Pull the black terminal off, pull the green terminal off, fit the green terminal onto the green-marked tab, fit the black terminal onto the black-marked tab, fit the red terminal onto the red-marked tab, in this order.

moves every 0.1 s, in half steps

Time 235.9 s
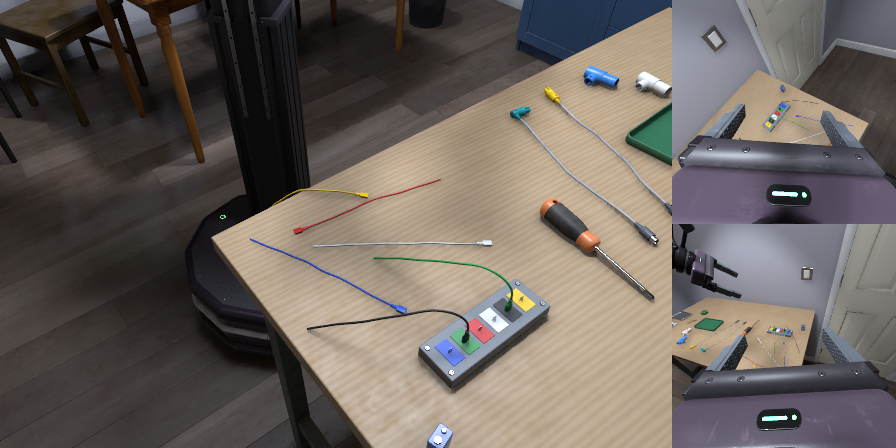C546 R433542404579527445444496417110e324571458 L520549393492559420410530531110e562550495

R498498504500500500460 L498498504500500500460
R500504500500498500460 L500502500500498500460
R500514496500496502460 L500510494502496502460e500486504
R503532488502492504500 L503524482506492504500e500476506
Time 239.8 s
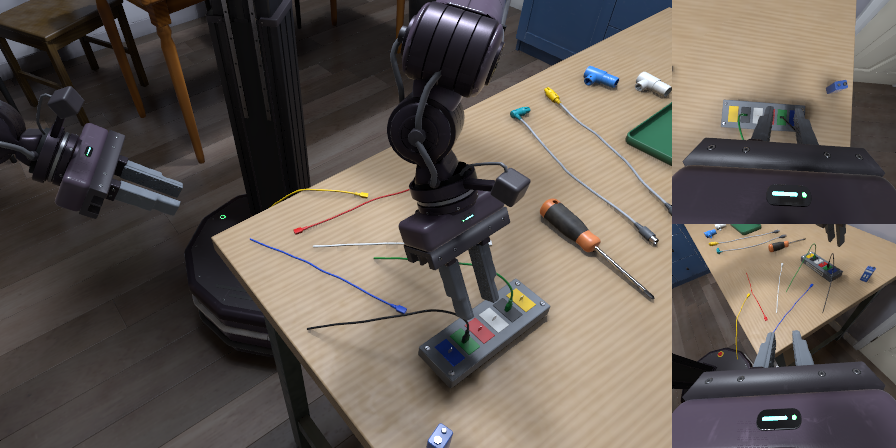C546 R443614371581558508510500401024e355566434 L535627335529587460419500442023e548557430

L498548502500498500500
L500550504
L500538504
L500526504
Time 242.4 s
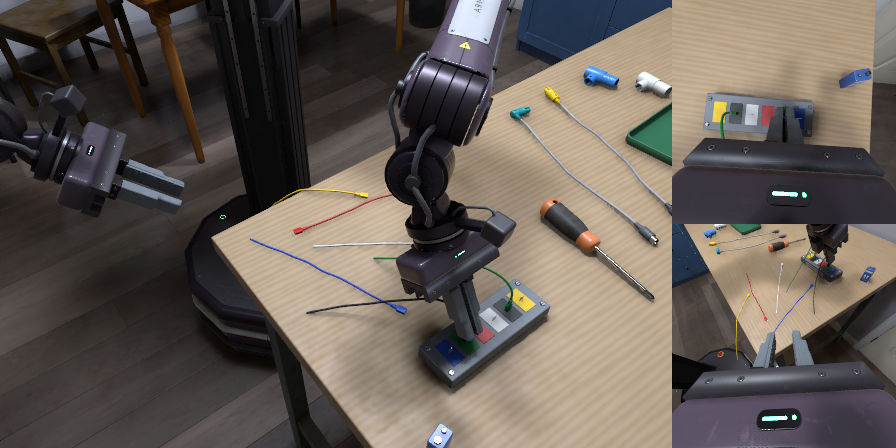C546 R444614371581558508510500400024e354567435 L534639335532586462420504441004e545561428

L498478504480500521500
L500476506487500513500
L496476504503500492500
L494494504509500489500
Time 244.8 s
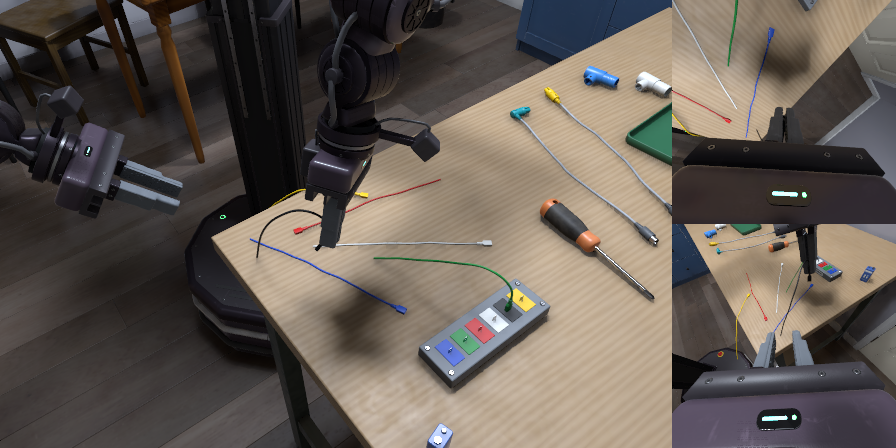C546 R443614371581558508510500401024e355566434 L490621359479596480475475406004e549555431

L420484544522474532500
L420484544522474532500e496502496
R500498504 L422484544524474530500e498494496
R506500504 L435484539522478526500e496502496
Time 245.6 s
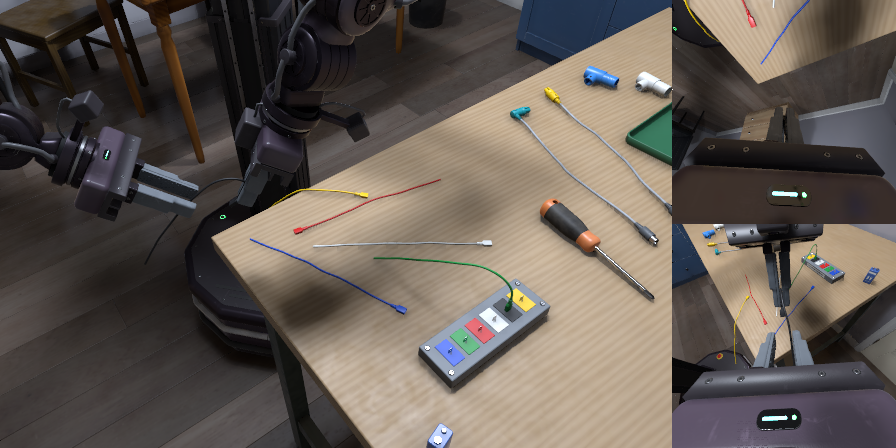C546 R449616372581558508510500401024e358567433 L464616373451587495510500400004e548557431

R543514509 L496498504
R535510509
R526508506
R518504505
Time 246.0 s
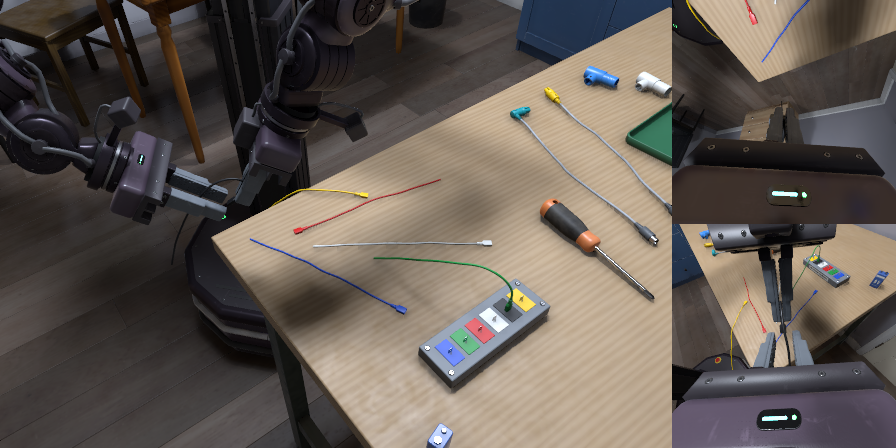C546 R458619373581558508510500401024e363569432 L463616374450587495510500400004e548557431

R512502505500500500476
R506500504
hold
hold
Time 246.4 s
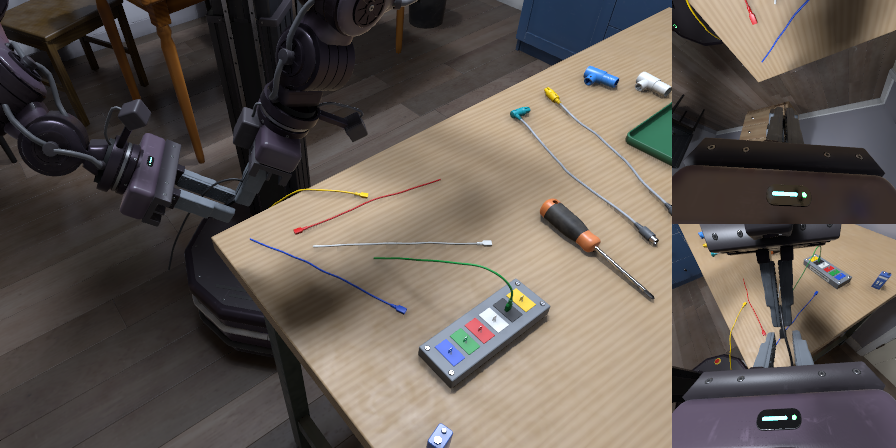C546 R460619373581558509510500401021e365569432 L463616374450587495510500400004e548557431

hold
hold
hold
hold
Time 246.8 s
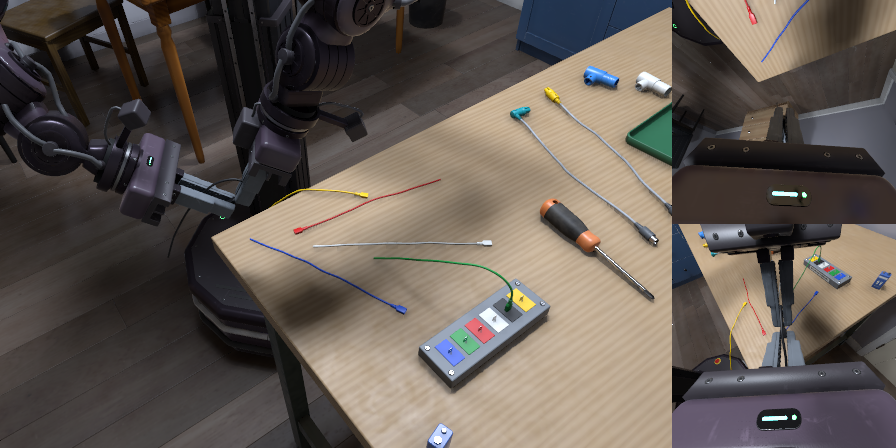C546 R459619373581558509510500401009e365569432 L463616373450587495510500400004e548557431

hold
hold
L500500506
hold
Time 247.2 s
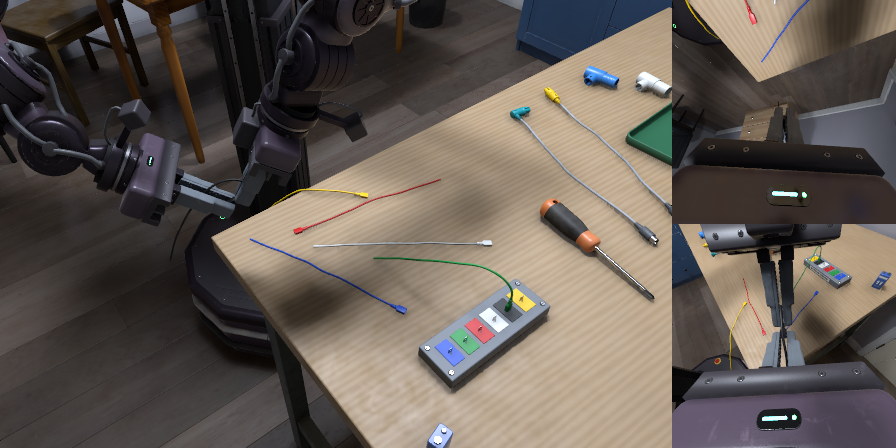C546 R459620373581558509510500401008e365569432 L463616374450587495510500400004e548557431

L500500504500500500500
hold
hold
hold
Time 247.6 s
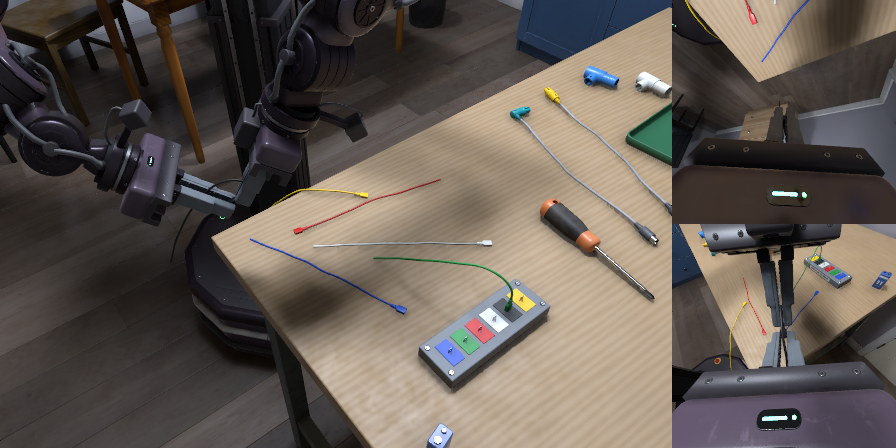C546 R459620373581558509510500401008e365569432 L463616374450587495510500400004e548557431

hold
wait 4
L500498504500500500522
hold
hold
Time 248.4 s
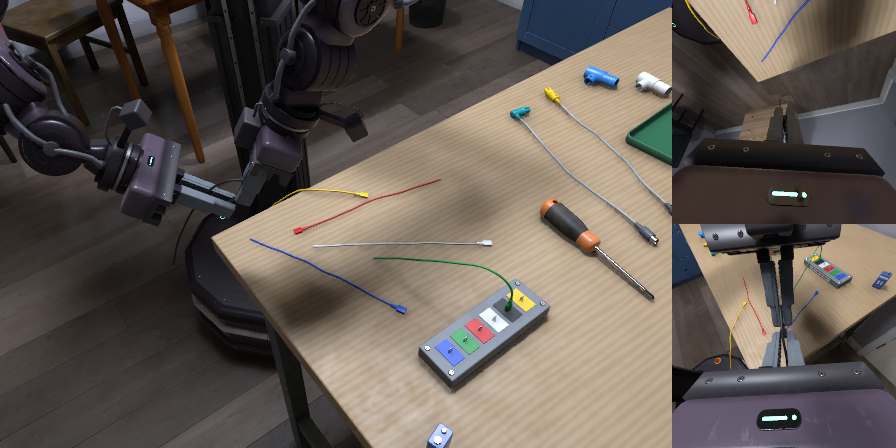C546 R460620373581558509510500401008e365569432 L463616374450586495510500401005e549557431

hold
hold
hold
hold
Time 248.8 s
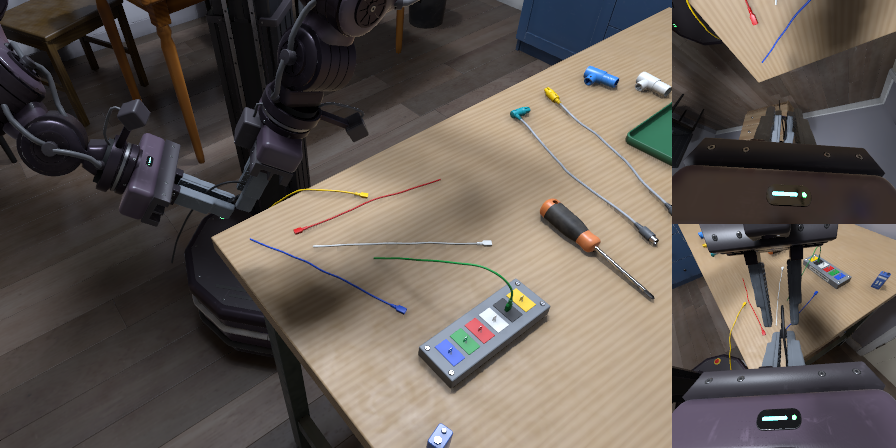C546 R459619373581558508510500401008e365569432 L463617374450587495510500401026e549557431

L504492502
L512484505
L526474506
L538466505498502498505
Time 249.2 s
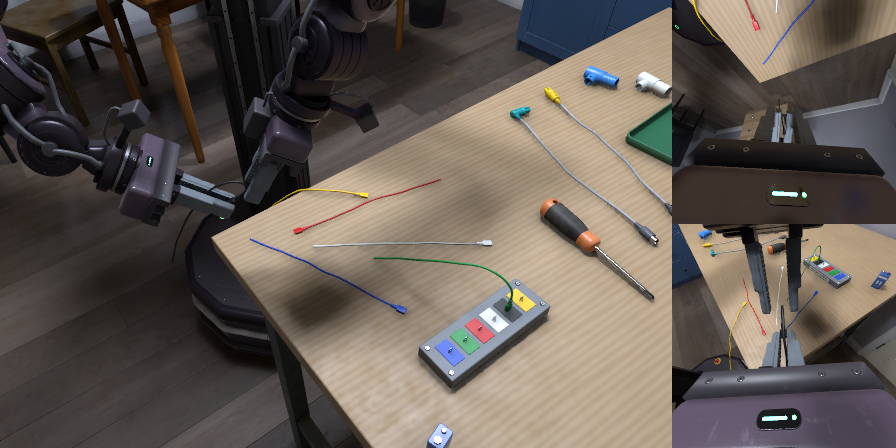C546 R459619373581558509510500401008e365569432 L468613374450587495510500401026e550555433

L556474496491508489500
L573490486483516481500
L580504478480522476500
L578512474478524474500
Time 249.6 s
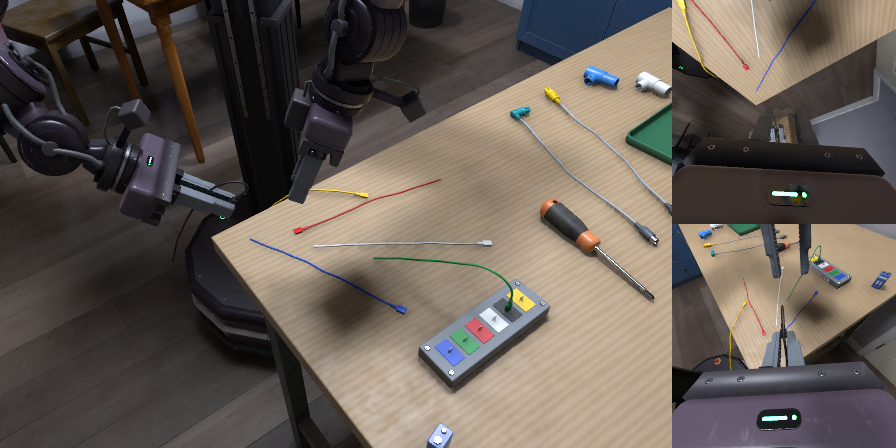C546 R459619373581558508510500401008e365569432 L484611370462592489496487401031e553552437

L578514474478524472500
L580514476478526470500
L580514474480526468500
L580514474480526468500
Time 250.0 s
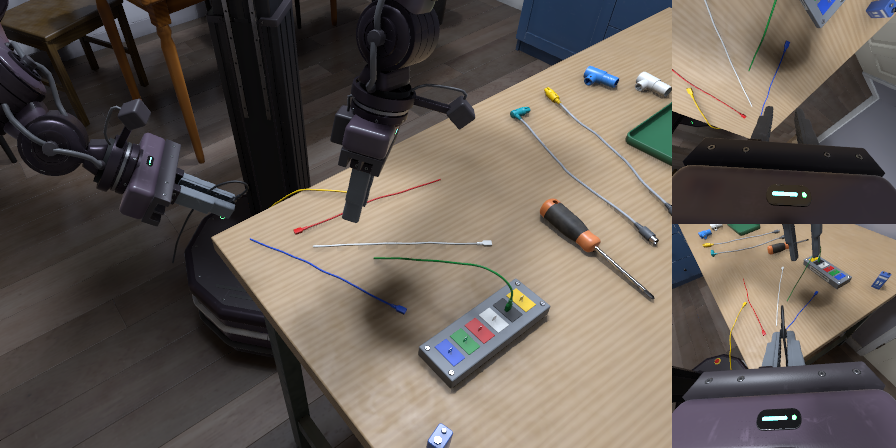C546 R459619373581558508510500401008e365569432 L502615364480596480472475407031e555551439

L580514474482526469500
L580512476484524469500
L580512474486524467500
L580512474489526465500
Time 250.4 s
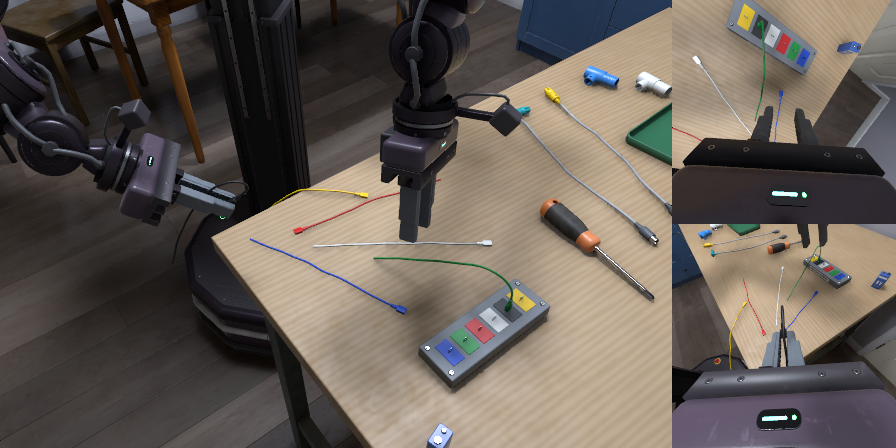C546 R459619373581558508510500401008e365569432 L521618357499596471448475418031e556550442

L580512476491526465500
L580510476491526465500
L578510474493524465500
L574510476495522465500
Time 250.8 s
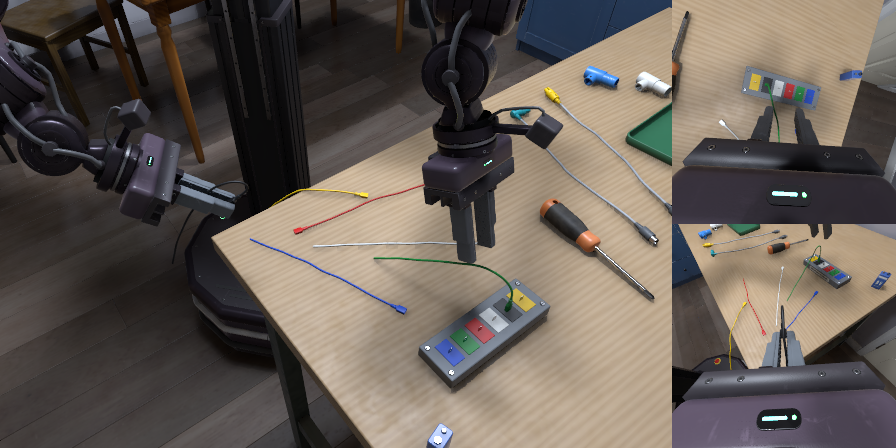C546 R459619373581558508510500401008e365569432 L539621351518592465428488432031e557550443

L564508479496520470500
L553506484496518476500
L537502491497512482500
L522500496497506488500
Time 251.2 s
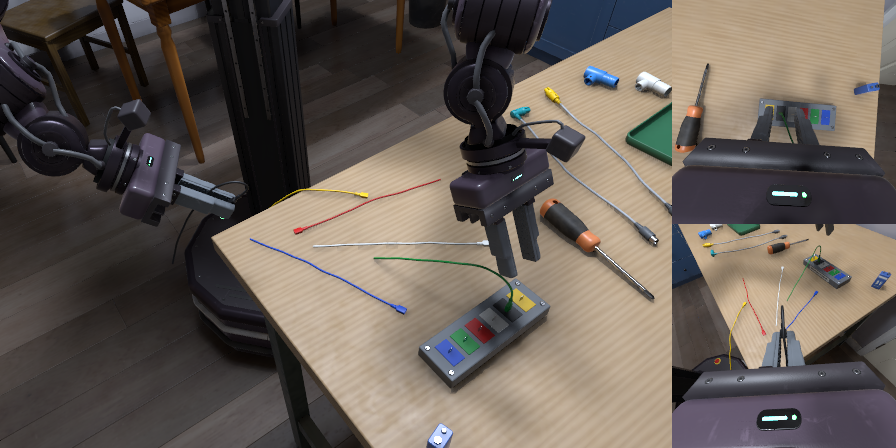C546 R459619373581558508510500401008e365569432 L549623347529587460420499441031e557550444

L508498499
hold
L498496502500500500500
hold
hold
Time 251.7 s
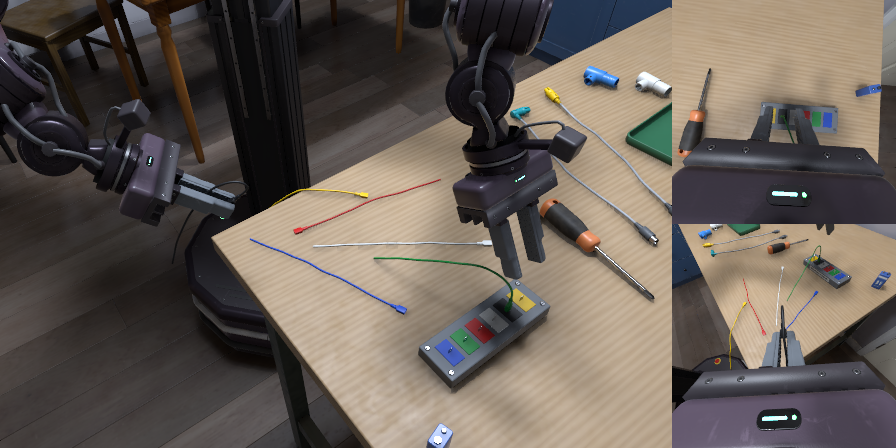C546 R459619373581558508510500401008e365569432 L550623347530587460419500441031e557550444

hold
L498506504500500500490
L498516502
L500530502
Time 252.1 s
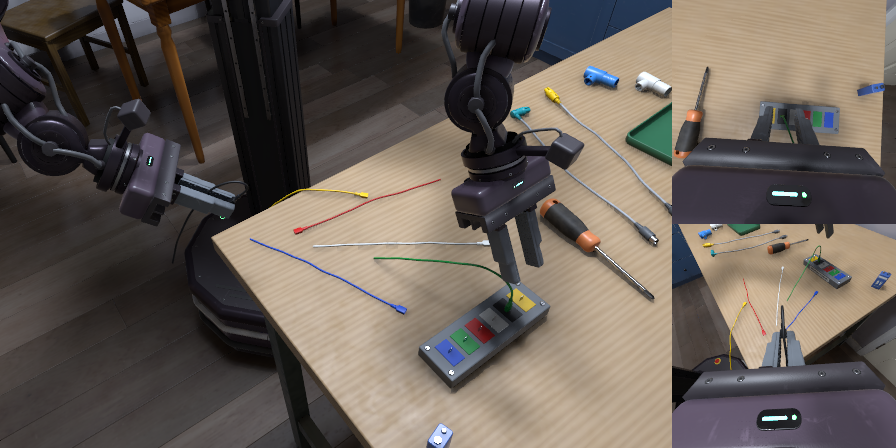C546 R459619373581558508510500401008e365569432 L550626347529587460419500441028e557551444

L500542502
L500550500
L498550502e495506488
L498538502e495508490
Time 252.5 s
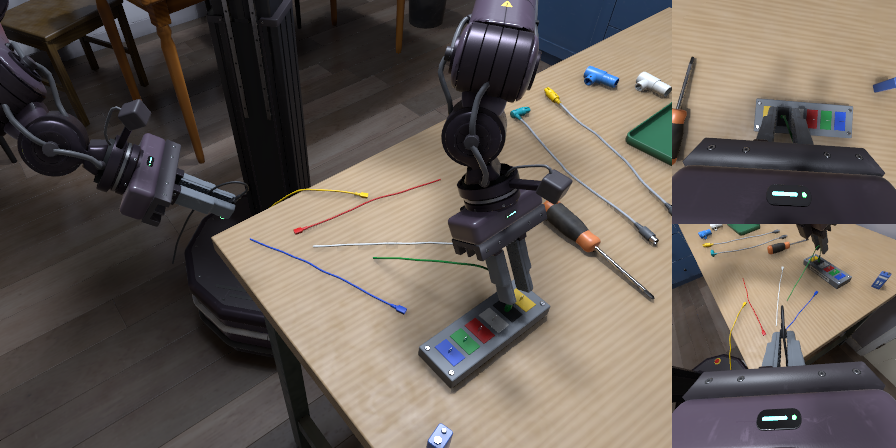C546 R459620373581558509510500401008e365569432 L550637347529587460419500441021e556553442

L498522502498500500500e495508492
L500518504
L498508502
L498504504
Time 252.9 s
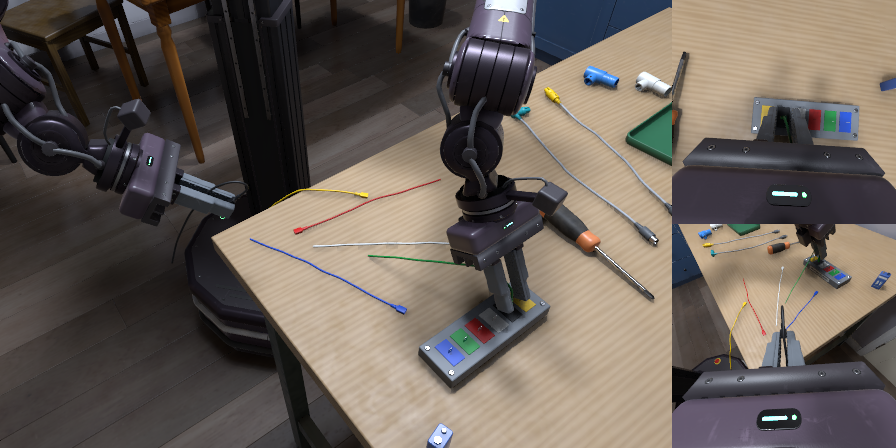C546 R459619373581558508510500401008e365569432 L550641347529587460419500441021e556554441

hold
hold
L498498502500500500479
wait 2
L500496502
hold
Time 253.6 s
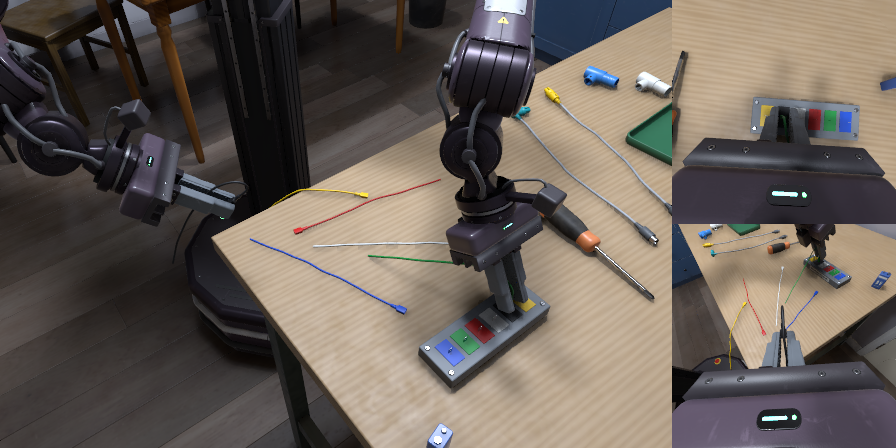C546 R459619373581558508510500401008e365569432 L550641347529587460419500441008e555554441

hold
hold
hold
hold
L498490504494500506500
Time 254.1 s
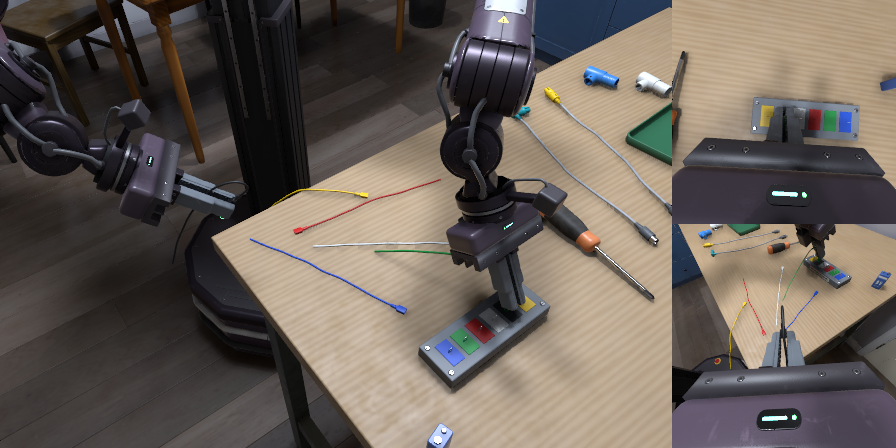C546 R459619373581558508510500401008e365569432 L550641347529587460419500441004e555554441

L498486504489500509500
L496482504501500492500
L492480501514498477500
L494478502500498498500
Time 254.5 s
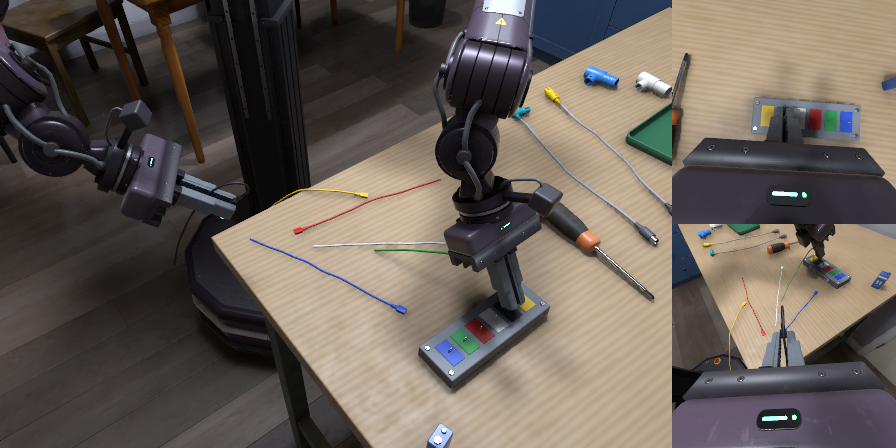C546 R460620373581558508510500401008e364569432 L550641347534586462419505441004e554554439

L498478504480500523500
L498478504492500505500
L494478502514500479500
L494478502502500494500
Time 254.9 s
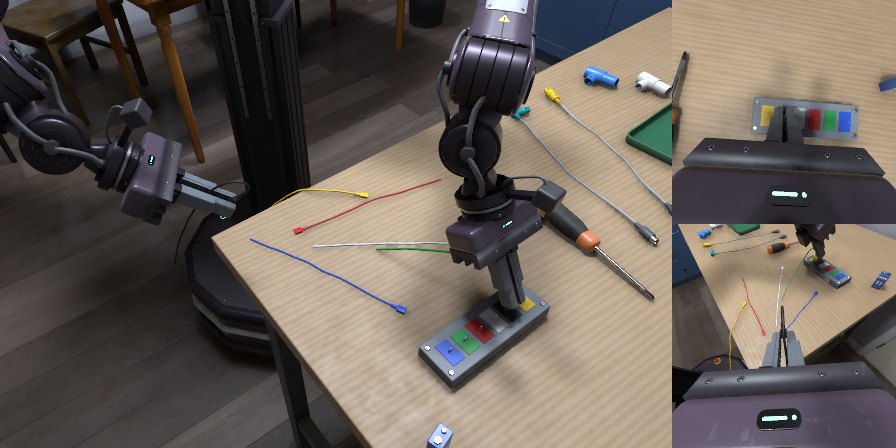C546 R460619373581558508510500400008e364569433 L550640347532586461419504441004e555554440

L498476504480500521500
L498476504487500513500
L496476504503500490500
L494476502507500486500
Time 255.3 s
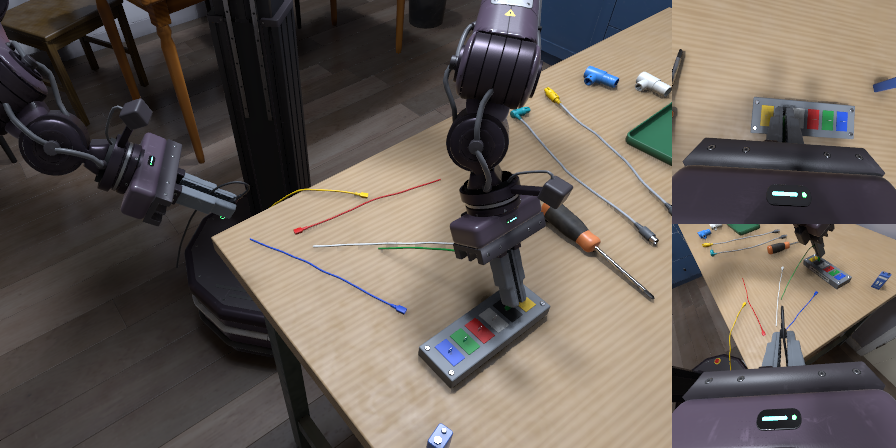C546 R460619373581558508510500401008e364569433 L550639347528586457419497441004e557553444

L494484502
hold
hold
L502502502500500500500
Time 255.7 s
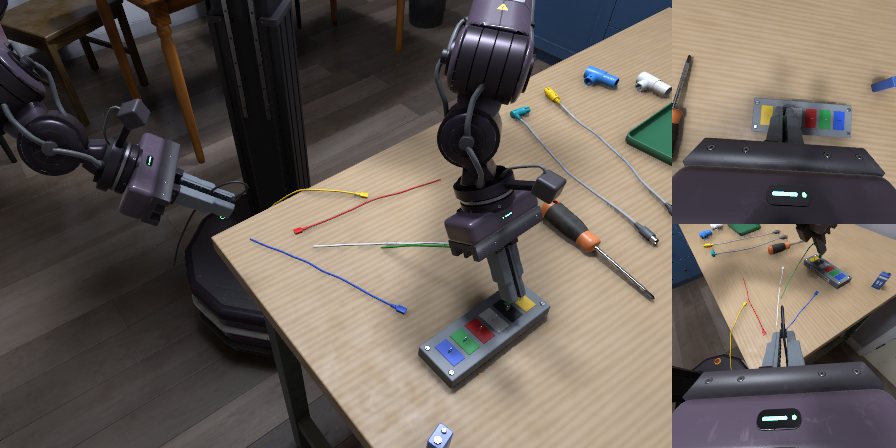C546 R460619373581558509510500401008e365569432 L550637347530586458419499441004e556553443

hold
hold
hold
L498488502502500500500
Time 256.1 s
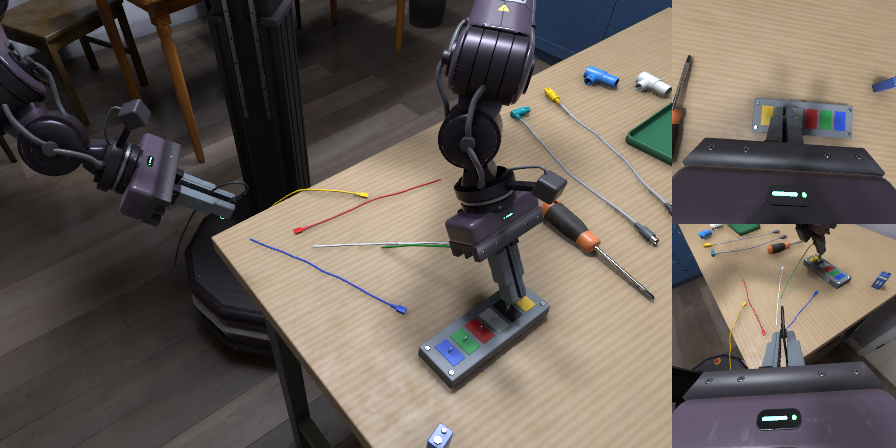C546 R459619373581558508510500401008e365569432 L550637347530586458419499441004e556553443

L494482498
L477486484502500500500
L458494471
L447496464
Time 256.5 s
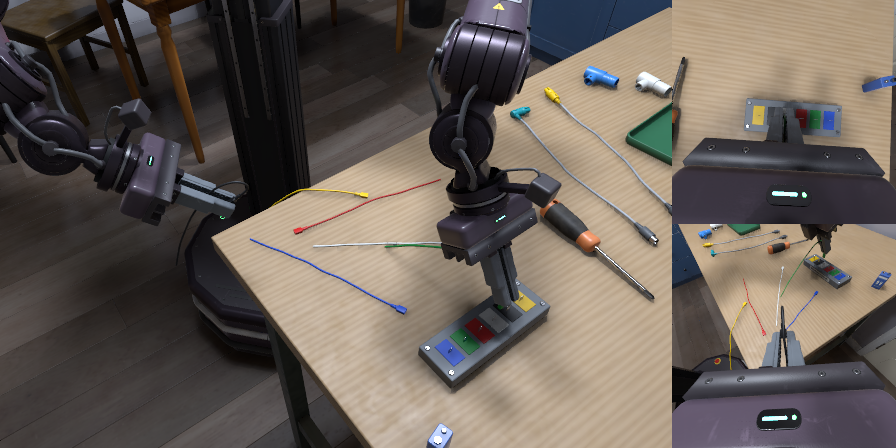C546 R459619373581558508510500401008e365569432 L545635343529587459419500441004e554554438

L447496464
L454500470
L465504479
L481506489
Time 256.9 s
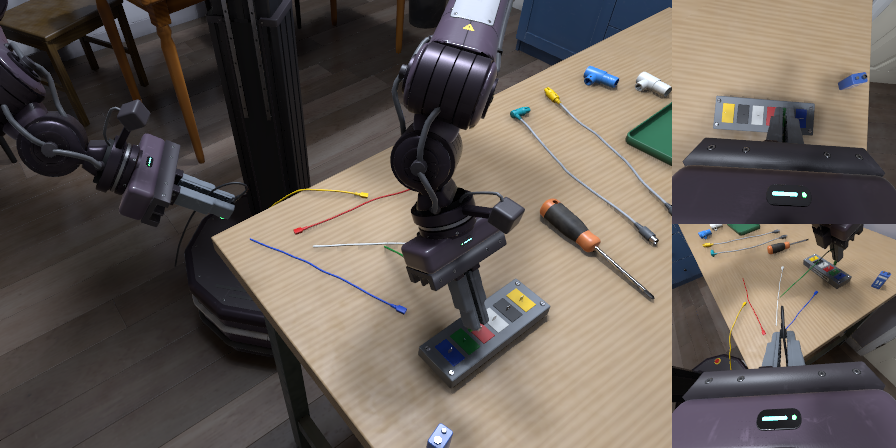C546 R459620373581558509510500401008e365569432 L535636336530587460419500441004e547558430

L492508497
hold
L500500504
hold
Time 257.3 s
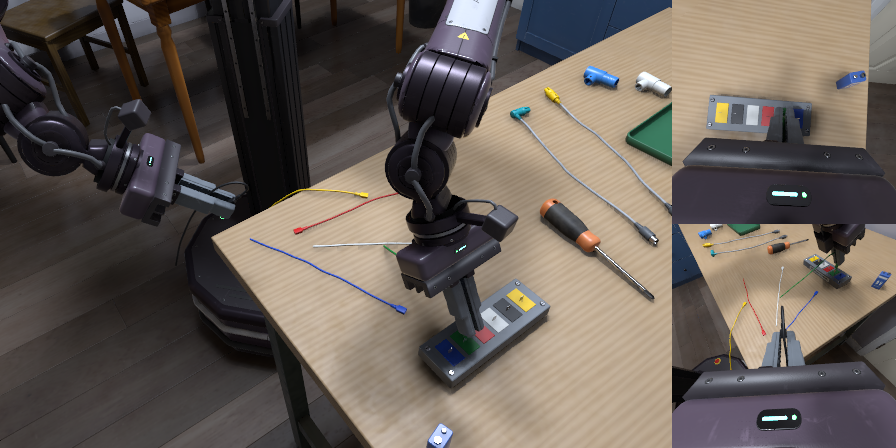C546 R459619373581558508510500401009e365569432 L535637335530586459419500441004e547559429

hold
L500500502
L500502502
L498504504
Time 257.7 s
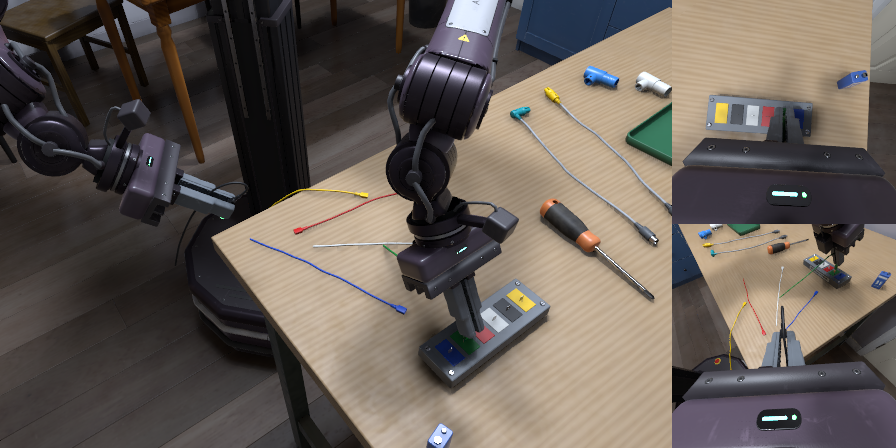C546 R459620373581558508510500401009e365569432 L535638335530586459419500441004e547559429

L498504504
L498508504
L500512502502500500500
L502516504
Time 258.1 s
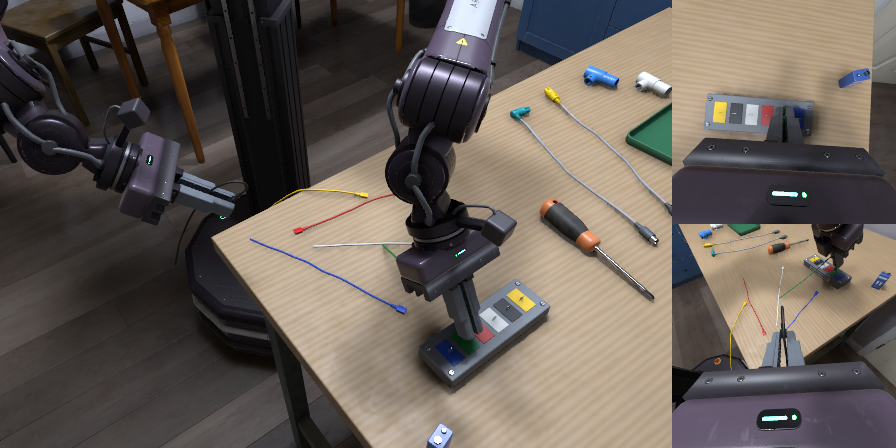C546 R459619373581558508510500401009e365569432 L534639335529587460419500441004e546559429

L502520504
L502520504504502500500
hold
hold
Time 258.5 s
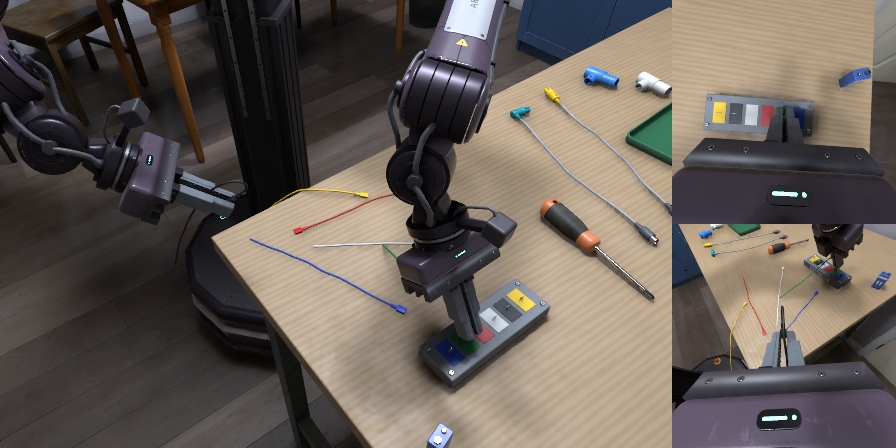C546 R459619373581558508510500401009e365569432 L534639335529587460419500442004e546560429

hold
L502520504
L502522504
L504526504
L504528504
L506532502
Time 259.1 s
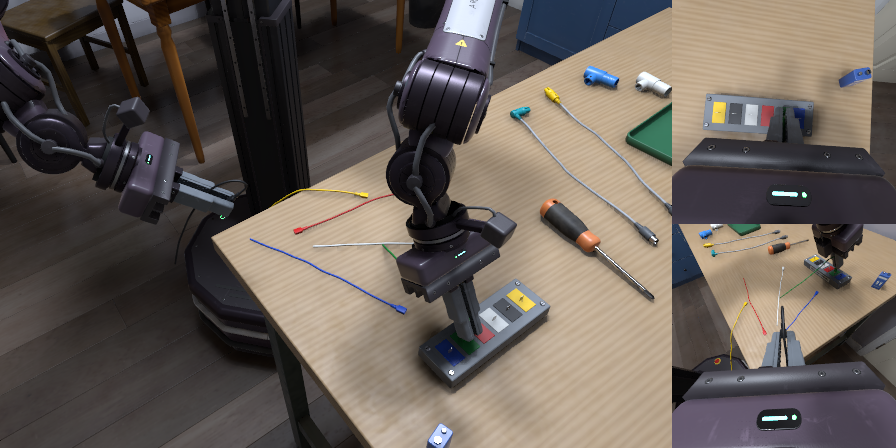C546 R459619374581558508510500401009e365569432 L534640335529587459419500441004e546560429

L506534502506500498500
L506532502
L506532502504502500500
hold
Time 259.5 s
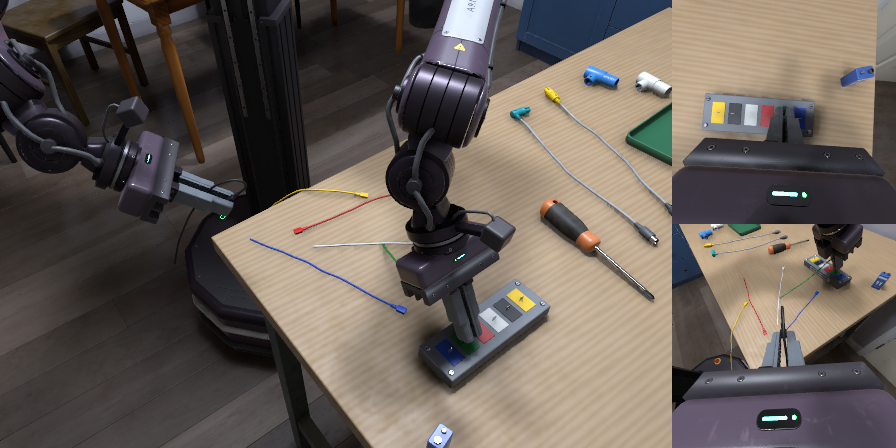C546 R459619374581558508510500401009e365569432 L535641335529587460419501442004e545560428

hold
hold
L506526502504500500500
L504520502502500500500
L502510504500500500500
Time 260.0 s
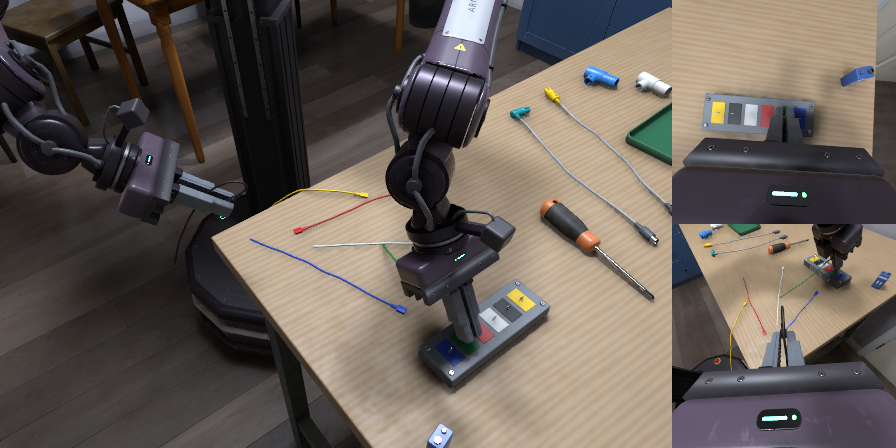C546 R459619373581558508510500401009e365569432 L535641335530587460419501442004e545560428

L500498504498500500500
L498492504496498500500
L498488504
L498486504496500500500
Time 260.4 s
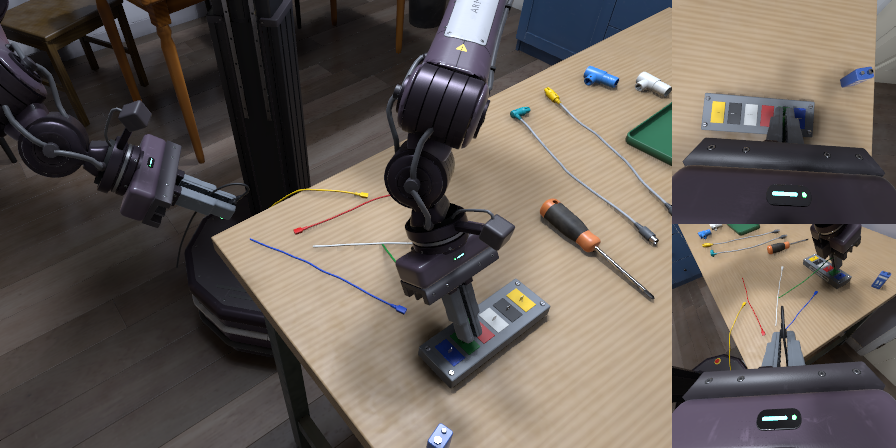C546 R460620373581558509510500401009e365569432 L535641335530586459419500441004e546560429

hold
hold
hold
L498494504500500500500
hold
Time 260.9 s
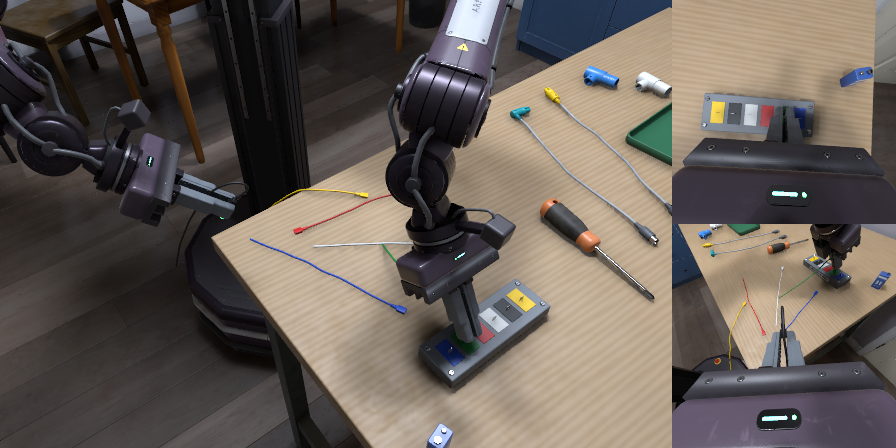C546 R459619373581558508510500401009e364569432 L535641335529586459419499441004e547560430

hold
hold
L498496504
hold
hold
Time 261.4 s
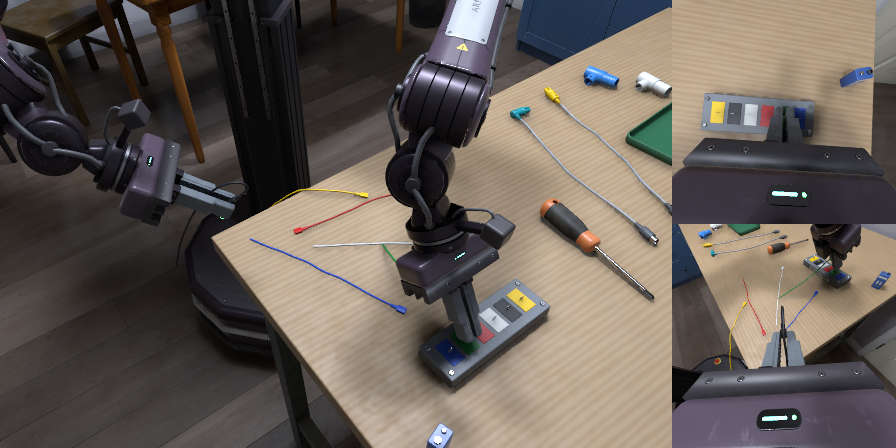C546 R459619373581558509510500401009e364569432 L535641335529586459419499441004e547560430

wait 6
L498496504500500500517
hold
hold
hold
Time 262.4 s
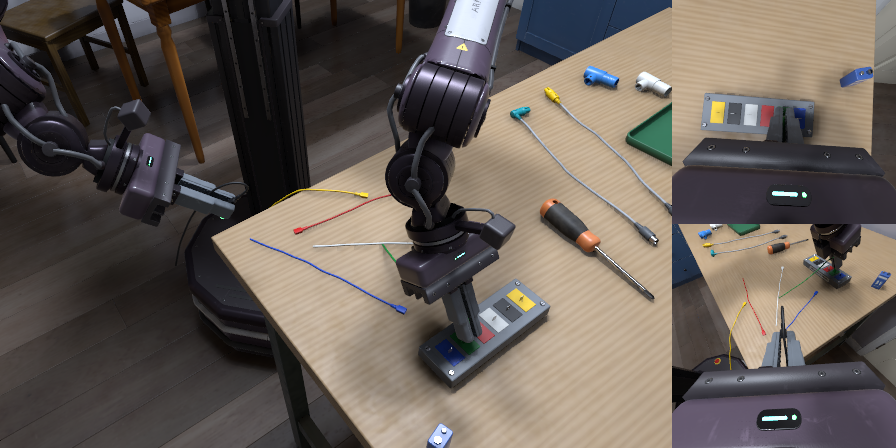C546 R459619373581558508510500401009e364569432 L535641335529586459419499441004e547560430

hold
L500498502
L500494504
L495480510
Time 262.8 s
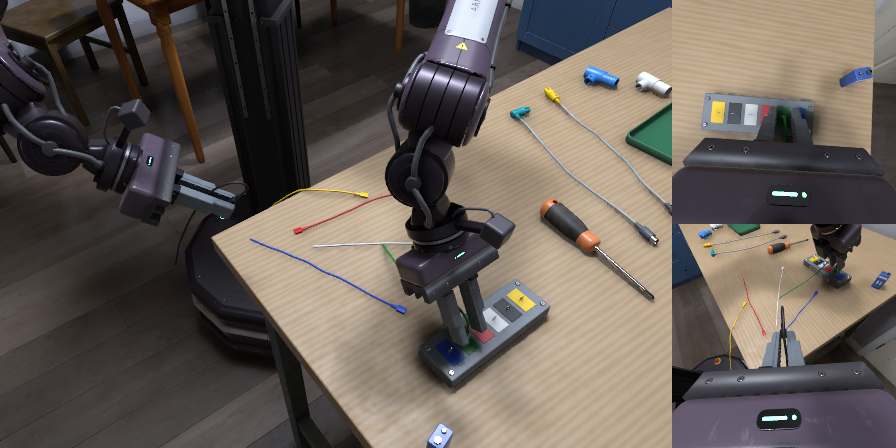C546 R459619373581558509510500401009e365569432 L534640335529586459419500441021e547560430

L491464515
L484452523
L478442528
L474432530502496504500
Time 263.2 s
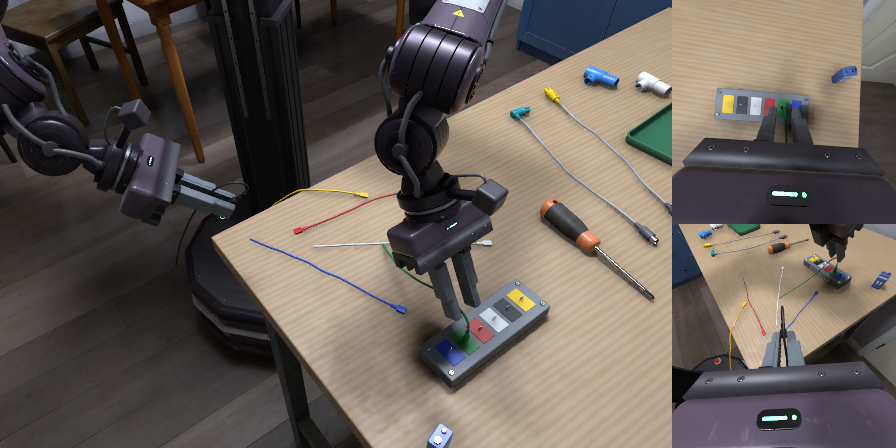C546 R459619373581558509510500401009e365569432 L531631340529586459419499441021e549557432

L464438531503490514507
L449460536504482526500
L441478538504478532500
L439484537505476535500
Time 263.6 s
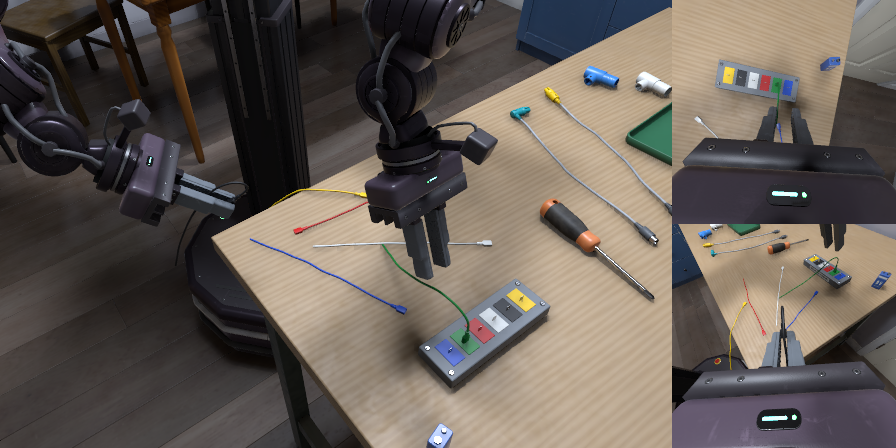C546 R459619373581558509510500401009e365569432 L521621347518591463428487432024e550554433

L437486537507474537500e498492496
L435486535509474537500e498490496
L435484535511474535500e500490498
L437484537511474535500e500486498
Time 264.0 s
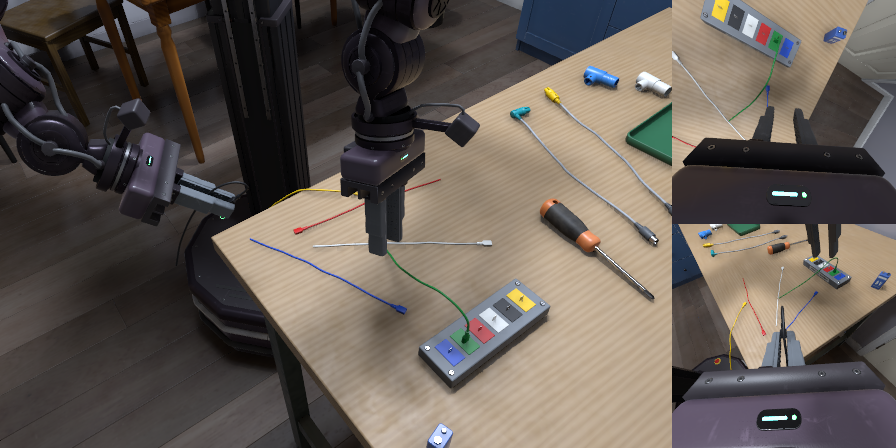C546 R459619373581558508510500401009e365569432 L507618354499596471448475418028e551552433

L437482537513472535500
L437482537516474533500
L437484537518474531500
L437484537518474531500e498496496
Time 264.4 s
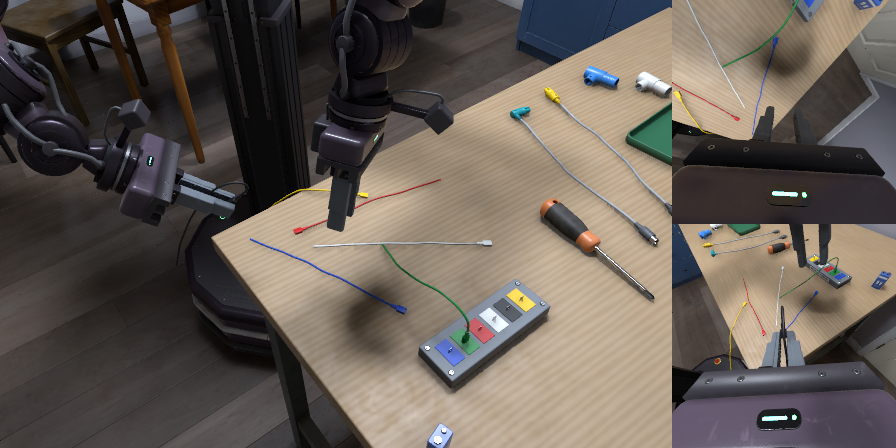C546 R459619373581558509510500401009e365569432 L494615362480596480473475407028e552551434

L437482537520474532500e500492498
L439480537522474530500e500496500
L439482537522476528500
L437482535522476528500
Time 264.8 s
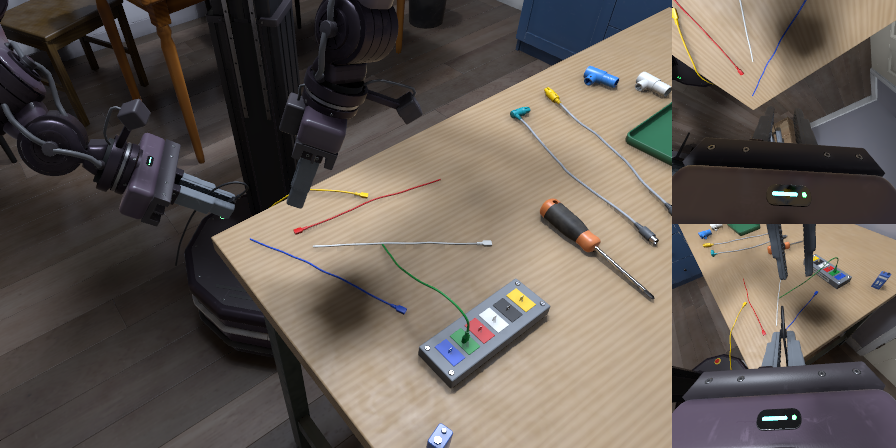C546 R459619373581558508510500401009e365569432 L480611370462592489497487401028e552550435

L439492532522480524492
L442508522515486517500
L447522510507492511500
L460526503504496504500
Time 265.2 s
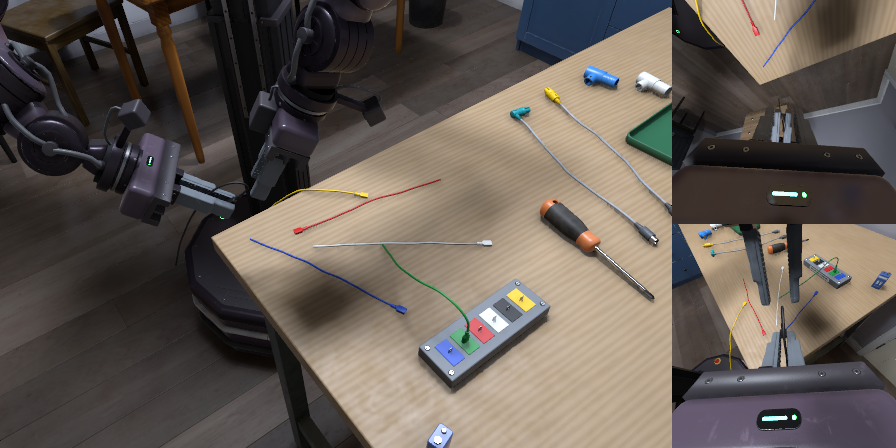C546 R459619373581558508510500401009e365569432 L468613374451587495510499400022e551553433

L472522500
L482514501
L492508503500500500480
hold
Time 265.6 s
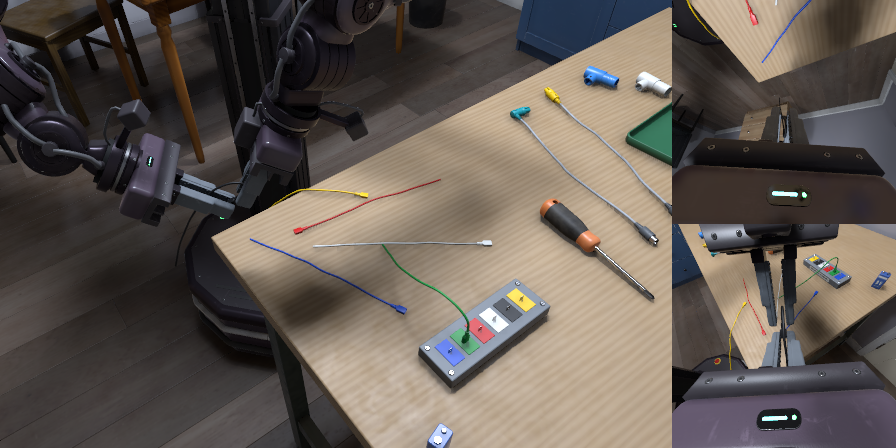C546 R459620373581558509510500401009e365569432 L463617374450587495511500401006e549555431

L498498504
hold
hold
hold
